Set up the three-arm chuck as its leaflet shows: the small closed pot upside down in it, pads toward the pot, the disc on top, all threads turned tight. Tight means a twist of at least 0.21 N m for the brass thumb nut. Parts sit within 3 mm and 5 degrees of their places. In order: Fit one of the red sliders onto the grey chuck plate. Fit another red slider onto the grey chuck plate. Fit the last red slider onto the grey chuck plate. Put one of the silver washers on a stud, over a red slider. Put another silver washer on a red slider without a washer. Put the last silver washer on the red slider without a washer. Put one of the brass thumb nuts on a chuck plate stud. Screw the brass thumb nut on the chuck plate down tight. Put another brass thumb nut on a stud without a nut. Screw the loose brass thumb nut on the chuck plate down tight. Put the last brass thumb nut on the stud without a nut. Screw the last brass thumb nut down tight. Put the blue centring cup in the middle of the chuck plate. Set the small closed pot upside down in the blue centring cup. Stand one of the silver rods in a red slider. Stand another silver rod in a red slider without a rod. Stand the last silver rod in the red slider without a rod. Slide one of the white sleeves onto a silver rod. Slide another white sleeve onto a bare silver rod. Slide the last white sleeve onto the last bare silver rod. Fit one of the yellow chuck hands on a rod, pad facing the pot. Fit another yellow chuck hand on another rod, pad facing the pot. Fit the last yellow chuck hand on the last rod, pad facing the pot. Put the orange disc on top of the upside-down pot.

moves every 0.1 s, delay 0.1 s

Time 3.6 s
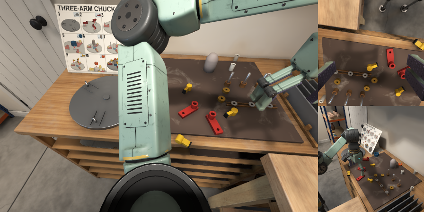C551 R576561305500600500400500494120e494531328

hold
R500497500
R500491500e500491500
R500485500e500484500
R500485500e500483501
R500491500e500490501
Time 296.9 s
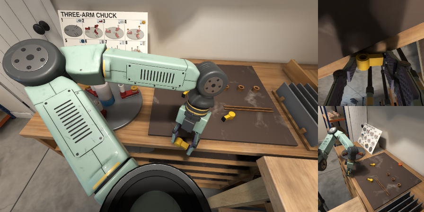C551 R524614303484596475585500447053e444545311

hold
hold
hold
hold
R500490502
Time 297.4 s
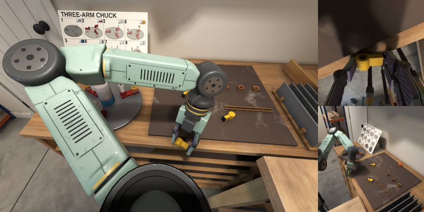C551 R524614303484596475585500447052e444545311

R498480506500502500500
R493477517500509500500
R489480529500517500500
R488488535500522500500
R488496536500525501500
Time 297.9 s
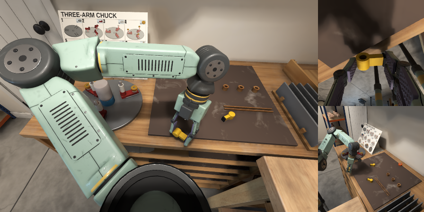C551 R521605310482596477577499437052e443544310

R488500535500527501500e502508507
R488501534501526501500e503497501
R488503534501525501500e501497500
R488507532501523500500e501498499
R492513524501517500500e500494497
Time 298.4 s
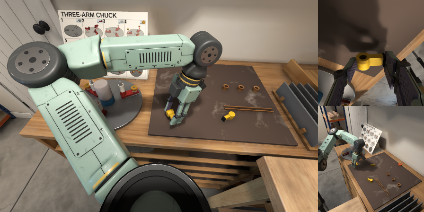C551 R514604329473595487540499409052e444547313

R495516513501510500500e500496498
R498513505
R500509502
R500505500
hold
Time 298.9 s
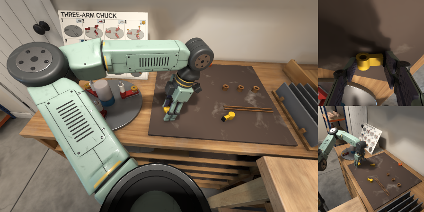C551 R512611336471596493524500403052e444547312

hold
R500501500500500500513
hold
hold
hold
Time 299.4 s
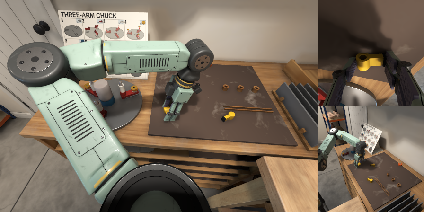C551 R512611336471596493524500403057e444547312

hold
hold
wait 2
R499500500501500494500
R499499500503500487500
R497499500504500484500
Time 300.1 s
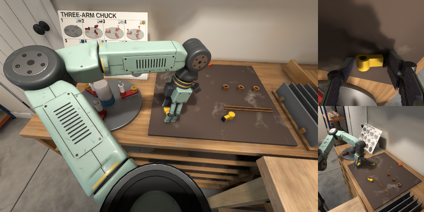C551 R512611336477597494524500403065e442548311

R498500499503501484500
R499500500503501485500
R498500500504500485500
R498500500504499484500
R498500500503500485500
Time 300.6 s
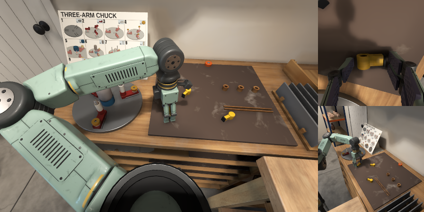C551 R511611336507600502524500403065e427560297

R498500500503500485500
R498500499503500485500
R499500499502500491500
R500500500501500497500
hold
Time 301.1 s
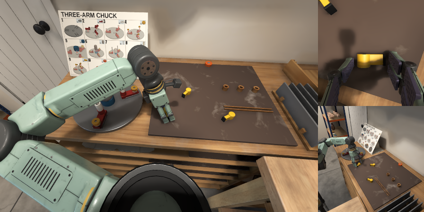C551 R510611335529595507524500403065e419574284

R499500500500500500478
R499500500
hold
hold
hold
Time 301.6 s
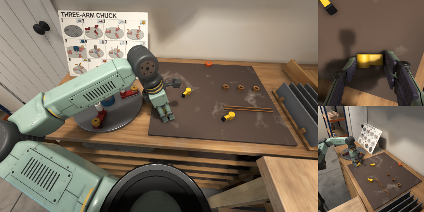C551 R510611335529595507524500403053e418575284

hold
hold
hold
hold
hold
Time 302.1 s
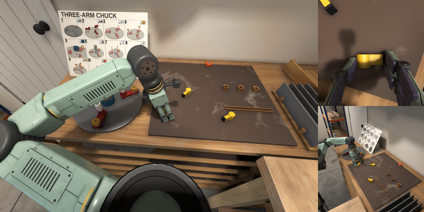C551 R510611336529595507524500403052e418575284

R500493500499497502500
R500487500498493505500
R500488500497486509500
R499492500495480513500
R499494500493477515500
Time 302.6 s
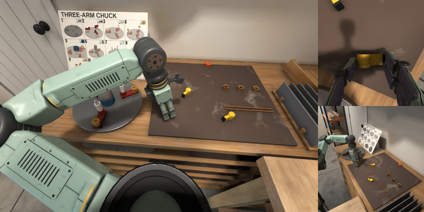C551 R510607335518598507539499408052e420566287

R499495501492476514500
R499495502491476513500
R500496503489476512500
R501497503488476512500
R502498503488477511500
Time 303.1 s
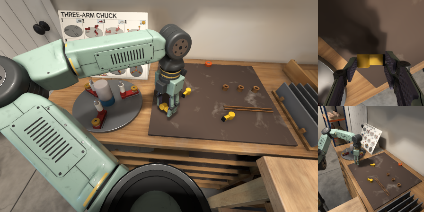C551 R509604336493599491575499434052e432546298

R502499503487476509500
R502501503486476507500
R501502503485476506500
R502502503485477505500
R502503502484477504500
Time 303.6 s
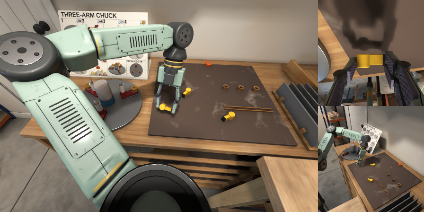C551 R510604338489591460596500474052e443540308

R501504500484476502500
R501505500484476500500
R501505500485479499500
R501507499489483499500
R501508499493488499500
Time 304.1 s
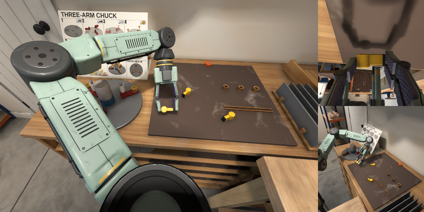C551 R511607338510575435599500516052e444546312

R501508500496494499500
R500508500
R500505500
hold
hold
R500501500500500500513
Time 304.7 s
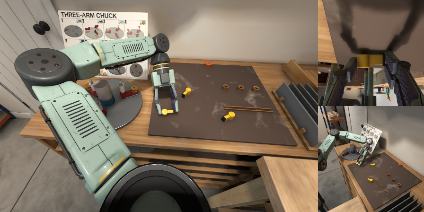C551 R511610338516572432597500524052e442550313

hold
hold
hold
hold
hold
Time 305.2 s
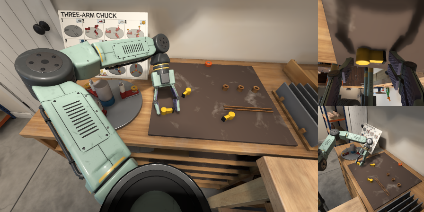C551 R511610338516572432597500524065e442550313

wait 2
R500489500
R500479500501501500474
R499478500505509501500
R499482500509518501500
R499488501512524501500
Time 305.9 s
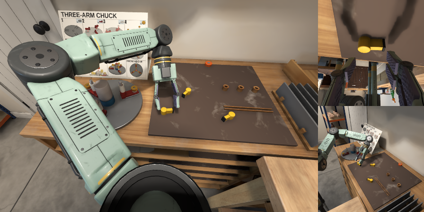C551 R511601338507577436599499510050e445544312

R499493501514527500500
R498495501514528498500
R497496500514528497500
R497497499514528496500
R497498499513528494500
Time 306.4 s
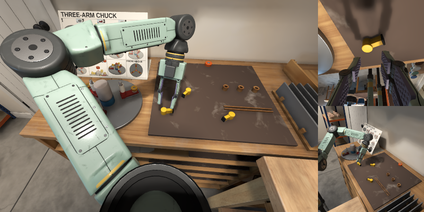C551 R510599338484590459593500464039e446540311

R496499499512528492500
R496501499511528491500
R496502499510528490500
R497503499509527489500
R498504499508526488500
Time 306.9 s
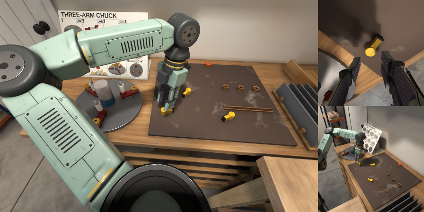C551 R508599338486598489561500421039e438544304

R500505499506523489500
R500505500503517492500
R500505500502511495500
hold
R500501500
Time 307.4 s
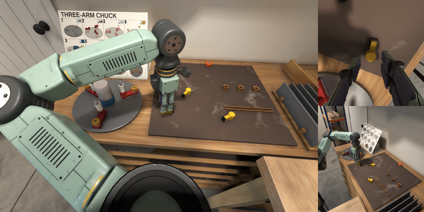C551 R508601337500600500532500405039e428556298

R500500500500500500500
hold
R500501500
R500507501
R499514501
R499517500
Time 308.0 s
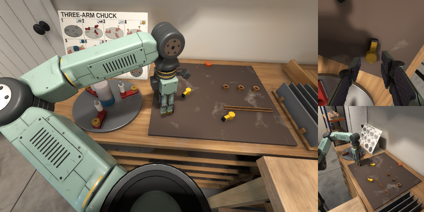C551 R508603338500600500532500405039e428557298

R500518500
R500515500
R500511500
R500505500
hold
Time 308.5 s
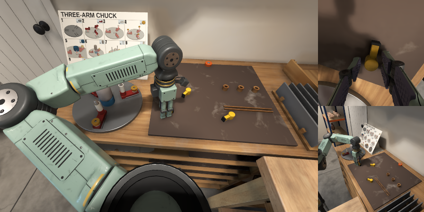C551 R508611338500600500532500405039e427561298

R500500500
R500500500500500500475
hold
hold
hold
hold
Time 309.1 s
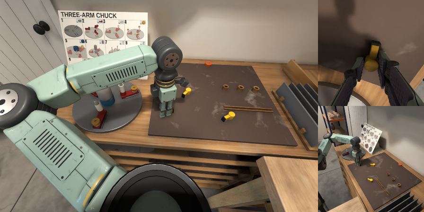C551 R508611338500600500532500405023e427561298

hold
hold
hold
hold
hold
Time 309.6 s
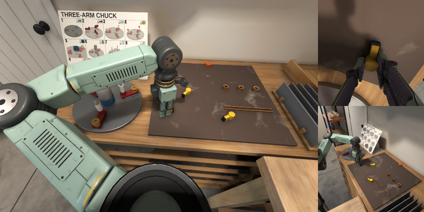C551 R508611338500600500532500405022e427561298

R497490500
R493480500500498500500
R481474499499490500500
R469473498499481500500e489473466
R460474498500475500500e486472456
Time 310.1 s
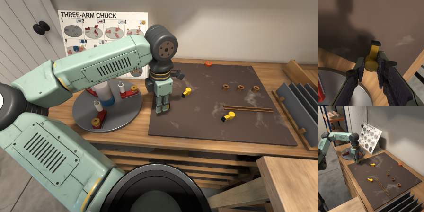C551 R502602337500600500542500409022e426558294

R458477498500473500500e488481458
R456478499500471500500e490487461
R456479498500470501500
R455479498500469501500
R457479498500470501500
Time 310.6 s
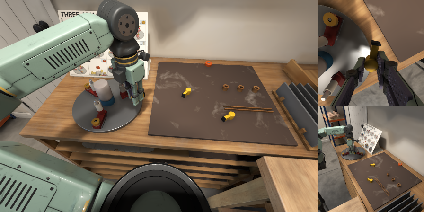C551 R478590336500600500583500444022e420547272

R458479498499470500500
R457480498500471500500
R456480498500472501500
R457484498500474501500
R464499499500479501500
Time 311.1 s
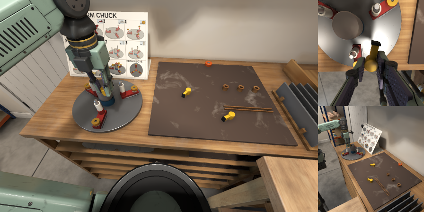C551 R454578335500600500600500495022e420541256

R474514499500486501500
R486519500500493501500
R495517500500498500500
R500510500
hold
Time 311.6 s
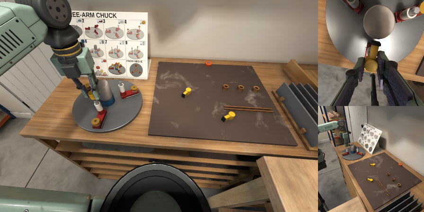C551 R445585335500600500599500514022e419543250

hold
hold
R499503500
R499507500
R499508500
R500507501
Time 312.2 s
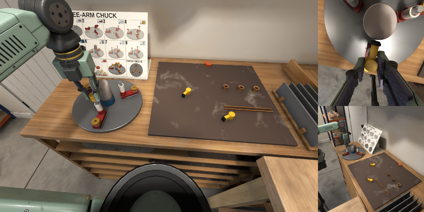C551 R445587335500600500599500513022e418544250

R500509501
R501510501
R501510501
R501508501
R500504500501500500500
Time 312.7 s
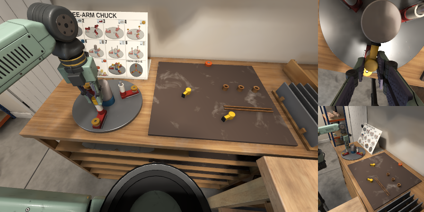C551 R445592335500600500599500513022e417546250

hold
hold
hold
R500500501500500500511
hold
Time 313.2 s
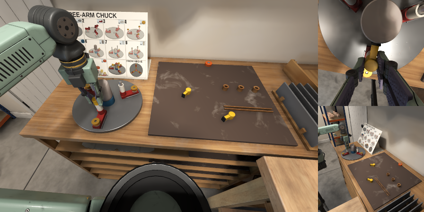C551 R445593335500600501599500513022e417546250

R500501500
hold
hold
hold
R500500500500500500481
hold
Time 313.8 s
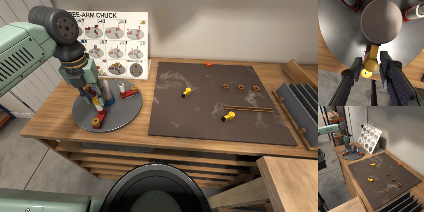C551 R445593335500600501599500513033e417547250

hold
hold
hold
hold
hold
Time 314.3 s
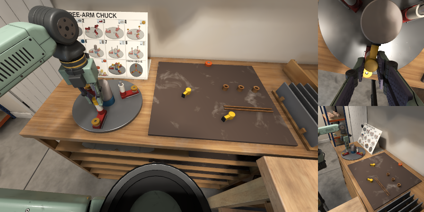C551 R445593335500600501599500513023e417547250

hold
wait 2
R500499500502500501500
R500498500503500501500
R500500500503500501500
R500502500
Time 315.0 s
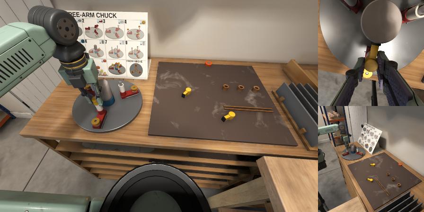C551 R445593335499600503599501513022e417547248

hold
hold
R500501501500500500511
hold
hold
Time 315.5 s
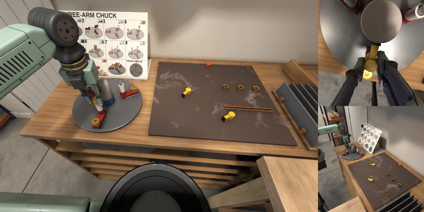C551 R445593335498600504599501513024e417547248

R500500500
hold
hold
R500488500
R502475500500501500505
R511466503500502500500
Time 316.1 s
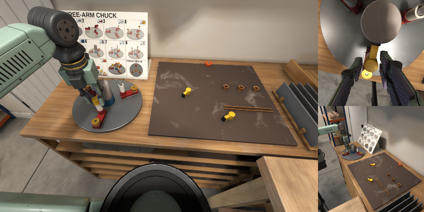C551 R445591335498600504599501514034e417546248

R521467507500504500500
R534481512500507500500
R545499515499510500500
R551508518499512500500
R550510517499513500500
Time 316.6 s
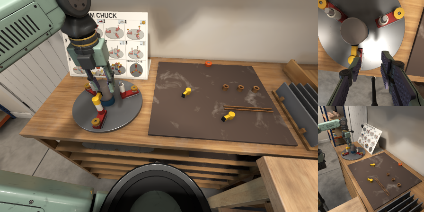C551 R462580341499600504600501501039e422538263

R549510516499514499500
R550511517500514499500e507514548
R549511517500514499500e510517550
R550511517499515499500e517508547
R550510517499515500500e522502544
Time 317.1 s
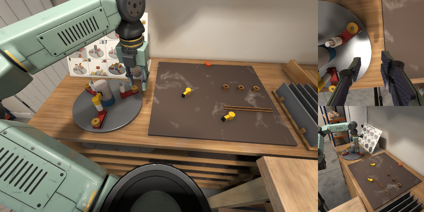C551 R486585349500600502597501477039e426541283

R549510517500514500500
R549510517500514500500
R549510517500514500500
R550510517500514499500
R550511517500513499500
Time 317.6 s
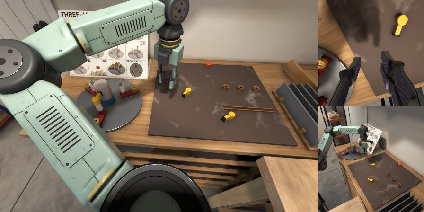C551 R513591359500600500588501452039e441542306

R546513516500512500500
R539516513500510500500
R526517509500507499500
R513516505501503499500
R503510502
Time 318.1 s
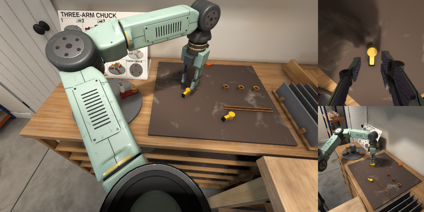C551 R536599366500600499576500435039e457545322

hold
hold
R500500500500500500500
R500501500
R500506500
